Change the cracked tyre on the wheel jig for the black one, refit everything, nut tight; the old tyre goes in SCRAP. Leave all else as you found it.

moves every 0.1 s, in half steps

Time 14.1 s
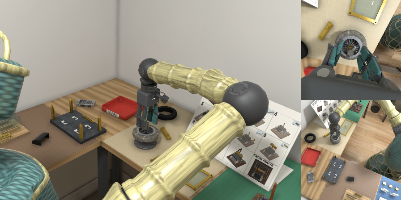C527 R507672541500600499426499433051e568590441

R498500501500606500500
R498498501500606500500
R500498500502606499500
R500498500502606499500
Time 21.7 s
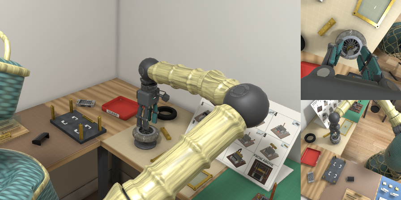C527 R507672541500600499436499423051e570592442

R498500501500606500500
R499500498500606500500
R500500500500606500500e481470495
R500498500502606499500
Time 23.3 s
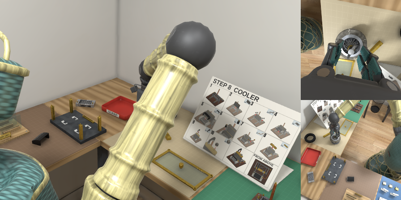C527 R507672541499600500581501558051e530554439

R500500500499542498460
R498498501499508498460
R500500500500500500470
R499500498
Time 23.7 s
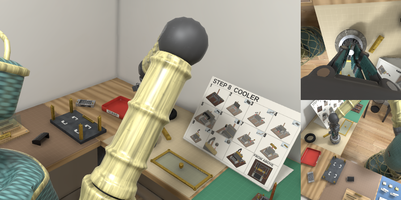C527 R506672541500600500587501549013e525552439

hold
R499500498500472500500
R501500497500424500500
R499500498500392500500
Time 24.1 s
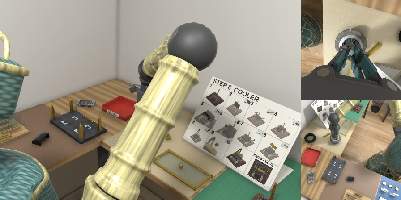C527 R506672541500600500563500577013e531555439

R499500498498382501500
R501500497498382501500
R501498497500382500500
R501498497500382500500
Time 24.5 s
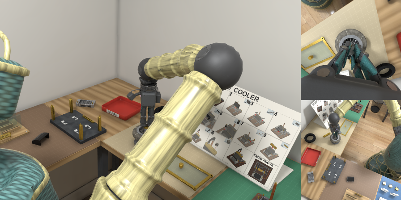C527 R506672541500600500480500598013e547566439

R501498497498384501500
R501498497498386501500
R501498497498386501500
R501498497498386501500
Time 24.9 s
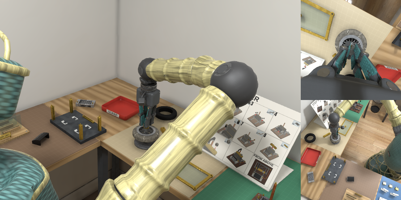C527 R506672541500600500412500548013e559577440

R501498497500388500500
R501498497500392500500
R501498497497392499500
R501498497497392499500
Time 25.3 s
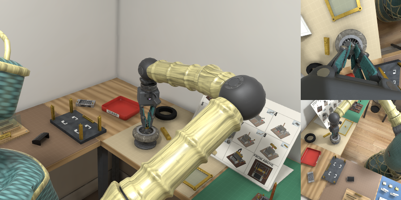C527 R506672541500600499405500469013e566587441

R501498497500392500500
R501498497500392500500
R499498498497392499500
R499498498499394498500
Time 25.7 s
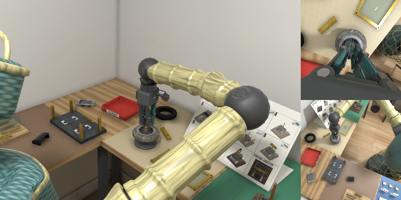C527 R506672541500600499458499409013e571594442

R499498498500396500500
R499498498500398500500
R499498498499398498500
R499498498499398498500
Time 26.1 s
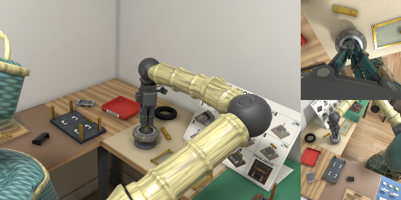C527 R506672541500600500534500406013e574601443

R499498498500398500500
R499498498500398500500
R499498498499398498500
R499498498499398498500
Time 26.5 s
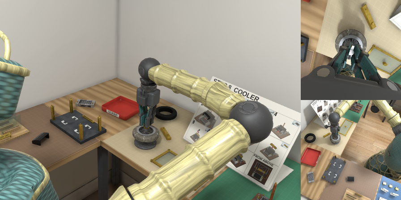C527 R506672541500600500590500457013e576606444

R499498498499398498500
R499498498499398498500
R499498498499398498500
R499498498499402498500
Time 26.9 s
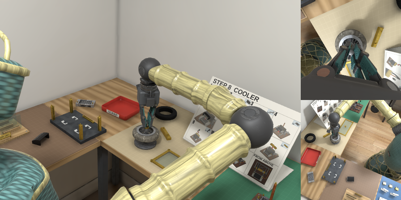C527 R506672541500600500595501532013e578611445

R499498498500438500500
R499498498500478500500
hold
hold
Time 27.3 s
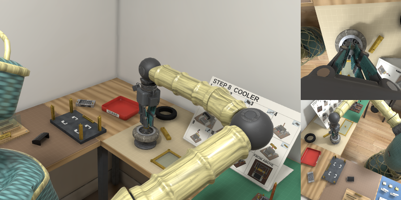C527 R506672541499600500587501550013e578612445

R499498498499500498538
hold
hold
hold
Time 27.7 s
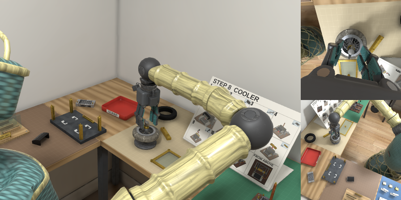C527 R506672541500600499587500550051e578612445

R498500501
hold
R498498501500504500500
R500498500500524500500
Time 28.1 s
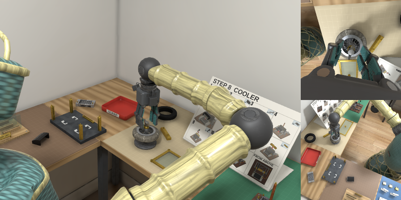C527 R506672541500600499588500547051e578612446

R500500500500548500500
R497500499500572500500e498492496
R497498499500592500500
R500498500500600500500
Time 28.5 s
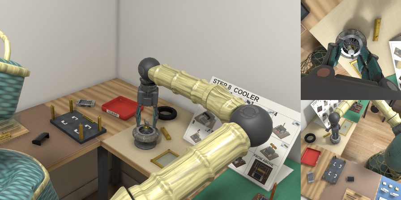C527 R506672541500600499599500489051e577609445

R500498500502602499500
R500500500502602499500
R500500500501600502500
R498498501501600502500
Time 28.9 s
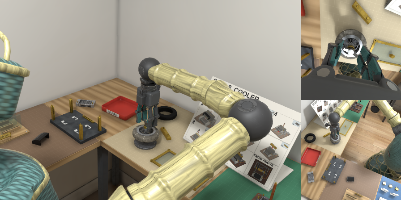C527 R506672541500600500563500423051e575604444

R497498499500602500500
R497500499500602500500
R502500499500602500500
R502498499500602500500
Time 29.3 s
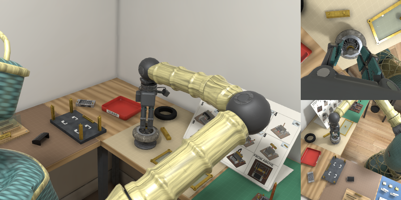C527 R506672541500600499490499401051e573598443

R500498500500602500500
R498498501500604500500
R497500499500600500500e488476497
R498500501502582499500
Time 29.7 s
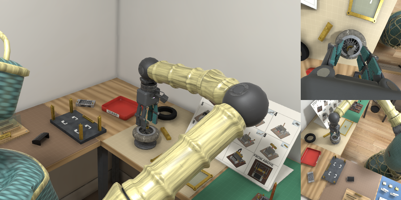C527 R506672541500600499424499435051e569592442

R498500501502558499460
R499498498500528500460
R499498498500508500460
R500500500500500500467
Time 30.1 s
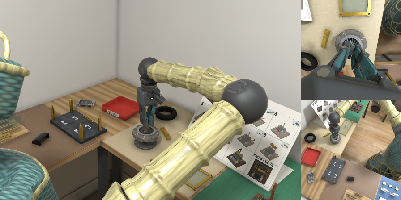C527 R506671541500600500413500451014e568589441

hold
hold
R501500497500492500500
R501500497500468500500
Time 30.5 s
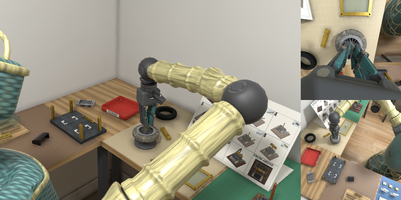C527 R506671541500600500416500446013e568590441

R501500497500442500500
R499500498500416500500
R499498498499402498500
R499494498499414498500
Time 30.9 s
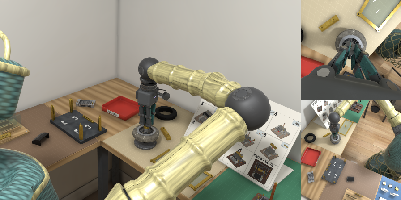C527 R506671541500600500456500410013e571595442

R499490498498436501500
R499492498498466501500
R500498500500488500500
R498500501
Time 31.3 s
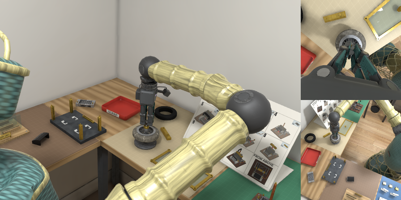C527 R506670541499600500485499401013e573597442

hold
hold
R497496499
R497488499
R496478500500498500500
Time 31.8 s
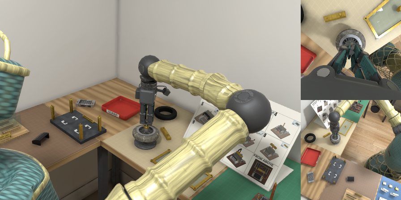C527 R506669541499600500485499401013e572597442

R485472500500486500500
R469474498499470498500
R445484498499444498500
R422496497500422500500
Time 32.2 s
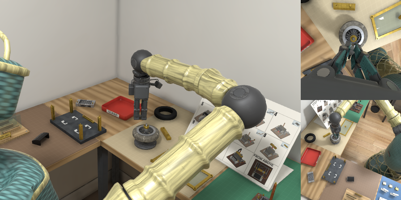C527 R497664541500600500518500402013e570595445

R413506496500410500500
R413514496498402501500
R427534497498400501500
R445556498500406500500
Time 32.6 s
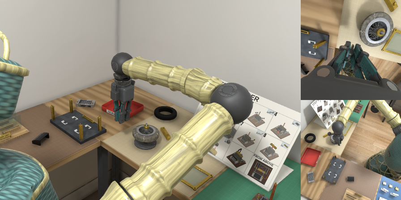C527 R480670540501600499580499439013e564599455

R469576498501412502500
R485588500501420502500
R496582502500436500500
R498568501500450500500
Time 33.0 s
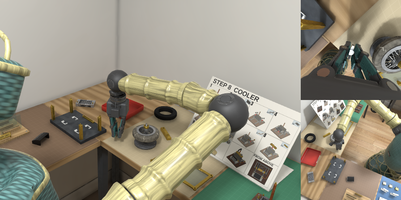C527 R477688540500600499600500490013e565610461

R499546498500468500500
R499530498500484500500
R500520500
R500516500
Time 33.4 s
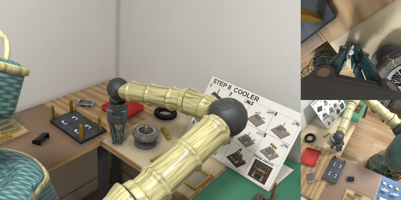C527 R477694540500600499600500502013e566614463

hold
hold
R502504499500500500522
hold
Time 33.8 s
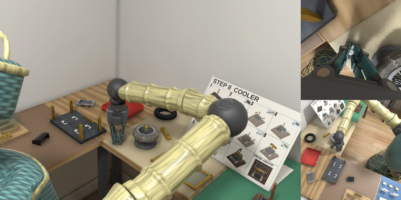C527 R477695540500600500600500502013e566614463

hold
hold
R497496499
R497488499
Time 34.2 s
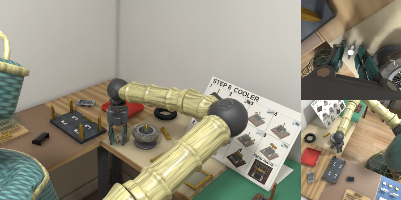C527 R477695540500600499600500502035e566615463

R498474501
R498450501
R500428500e499476487
R502412499500506500500e498472486
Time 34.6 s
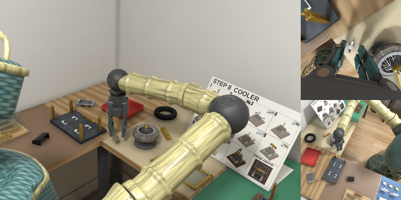C527 R477682540500600500600500501035e566611461

R509408500500514500500
R526420500500536500500
R546438502500562500500
R563464503500584500500
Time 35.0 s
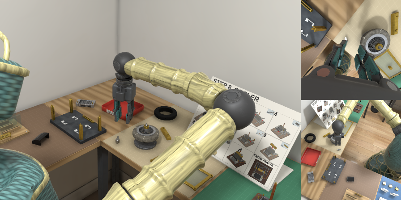C527 R484666540500600500594500466035e567603455

R571482504498596501503
R576494504498602501500
R575500502500602500500
R564510501499586498500
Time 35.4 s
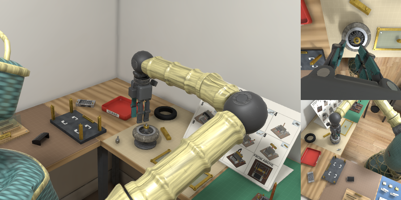C527 R501665541499600499545500411038e572600446

R550518500499568498500
R529532501501542497500
R512540502502518499500
R503536501
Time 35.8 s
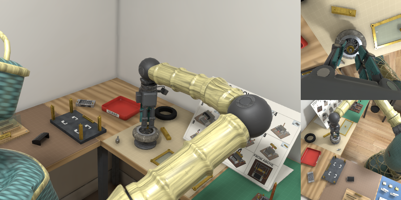C527 R506673541500600499519500402038e574601443

R500526500500500500462
R497512499
hold
hold
